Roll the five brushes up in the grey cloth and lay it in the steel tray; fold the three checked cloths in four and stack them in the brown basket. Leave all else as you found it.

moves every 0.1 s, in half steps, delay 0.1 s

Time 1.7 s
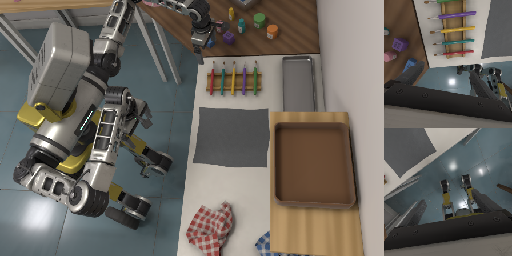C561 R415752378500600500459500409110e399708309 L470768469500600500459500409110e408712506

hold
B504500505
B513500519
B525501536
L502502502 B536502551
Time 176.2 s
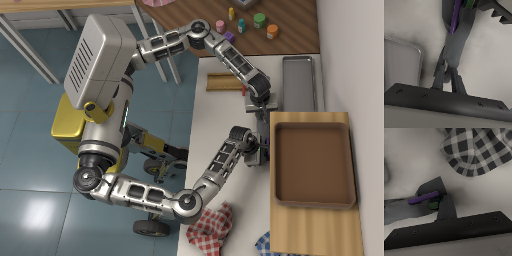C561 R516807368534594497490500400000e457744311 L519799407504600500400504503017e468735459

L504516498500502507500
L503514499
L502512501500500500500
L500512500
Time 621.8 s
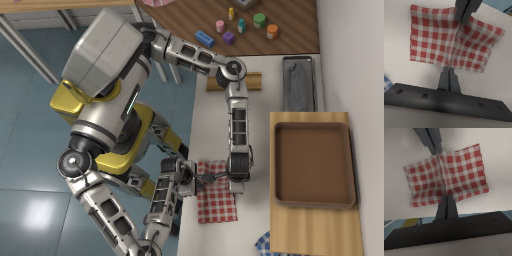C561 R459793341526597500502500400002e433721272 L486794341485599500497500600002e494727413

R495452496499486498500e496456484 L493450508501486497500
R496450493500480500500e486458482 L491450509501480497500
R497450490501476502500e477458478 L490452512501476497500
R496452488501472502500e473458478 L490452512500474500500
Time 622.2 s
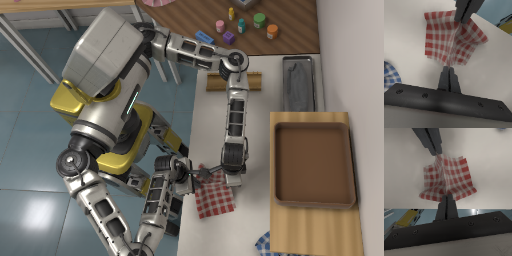C561 R458784339526596503513500401002e432714269 L485784343488599499486500599002e496723415

R496452488500470500500e471458479 L491452514501470502500
R502452487498470501500 L493452513500470500500
R504454486496470502500 L493454513498470501500
R510456485498470501500 L497454511497468499500e508476520
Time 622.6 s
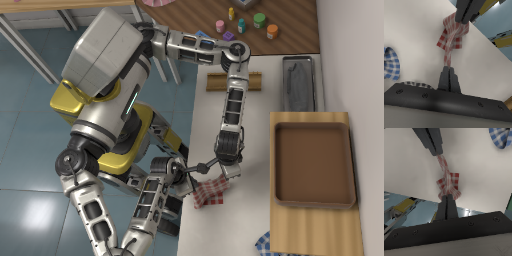C561 R458773336524597508535499406002e425705265 L483774346489599496465500593002e498719419

R518456486497468499500 L500456509497468499500e508474519
R521458484496468500500 L502456508496468500500
R525458487493468499500 L504458507496468500500
R527458486493466499500 L505460509495468498500
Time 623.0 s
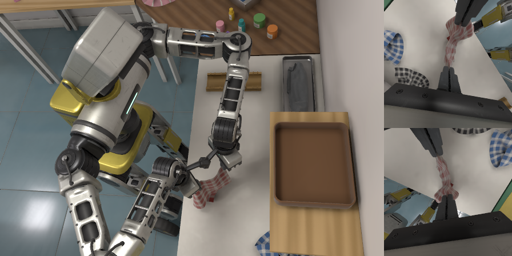C561 R462763333522597511556497417002e421698263 L483764348491599490443503582002e500714424

R527458486495466498500 L504458507495468498500
R527458486495468498500 L504458507496468500500
R527458486495468498500 L506458508496468500500
R527460486495468498500 L506460508495468498500
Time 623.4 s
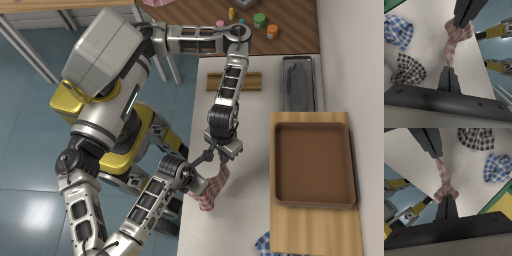C561 R468753330520597513577493436002e419692263 L484754350495599484423507563002e501709429

R524462485495470498500 L506460506495470498500
R520466487496474500500e501480506 L504466507496474500500
R516474492496478500500 L503474505496480500500
R512482493497484499500 L502482504497486499500
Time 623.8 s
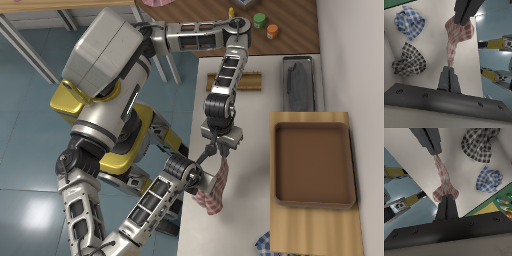C561 R472746327518598513587491451002e419689263 L485747351499598480413509548002e501706431

R507488496497490499500 L501488502500490500500
R504494498 L501494502e501492502
Le500492504
hold
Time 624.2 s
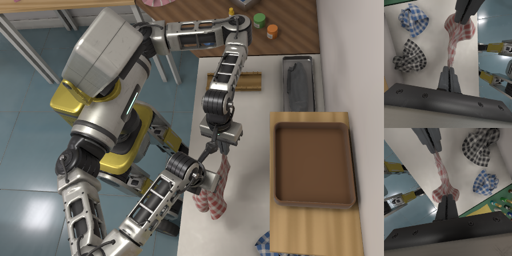C561 R474744327517598513590490457002e419688264 L485744352501598479410510542002e501705432

hold
hold
hold
hold
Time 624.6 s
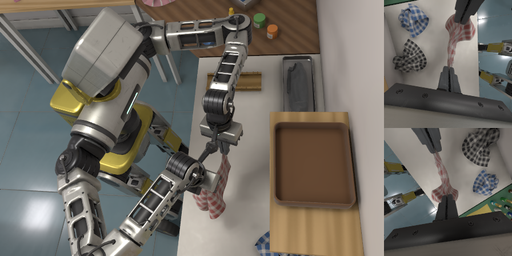C561 R474744327517598513590490457002e419688264 L485745352501598479410510542002e501704432

hold
hold
hold
hold
hold
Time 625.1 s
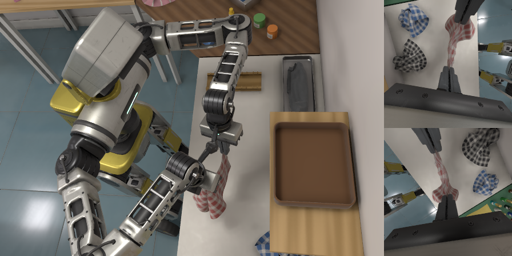C561 R474744327517598513590490457002e419688264 L486745352501598479410510542002e501704432

hold
hold
R502494499499498498500 L502494499499498498500
R506486499499496498500 L504486498498496496500
R512474498500494496500 L506474499497494495500
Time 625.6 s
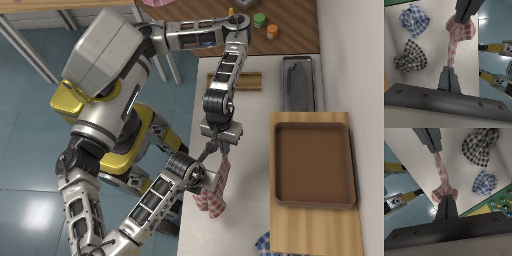C561 R474743327518598512590489458002e419687264 L486743352502598479410511541002e501703432

R519464497498492492500 L509464500498492492500
R522454495496490488500 L514452501497490490500
R525444496496488488500 L516442501496488488500
R531432495495486487500 L521432500495486487500
